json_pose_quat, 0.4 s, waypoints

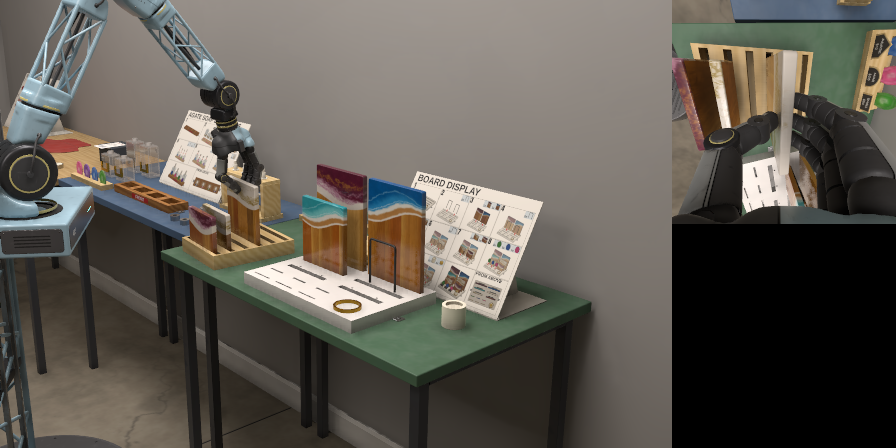R 570 361 202, 18 17 -97, 86 45 24, 10, tips 0 -18 175, 30 15 177, 0 15 178, -30 14 178. Base. Camera 595 -2060 812, 10 95 -29, 99 -10 0
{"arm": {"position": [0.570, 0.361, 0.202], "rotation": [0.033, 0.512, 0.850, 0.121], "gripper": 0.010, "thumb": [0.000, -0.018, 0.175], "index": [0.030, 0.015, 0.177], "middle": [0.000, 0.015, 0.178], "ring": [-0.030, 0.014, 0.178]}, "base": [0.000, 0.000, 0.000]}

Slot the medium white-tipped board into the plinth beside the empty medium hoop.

{"arm": {"position": [0.571, 0.360, 0.244], "rotation": [0.032, 0.509, 0.852, 0.120], "gripper": 0.000, "thumb": [0.000, 0.002, 0.167], "index": [0.030, 0.005, 0.174], "middle": [0.000, 0.003, 0.173], "ring": [-0.030, 0.002, 0.173]}, "base": [0.000, 0.000, 0.001]}
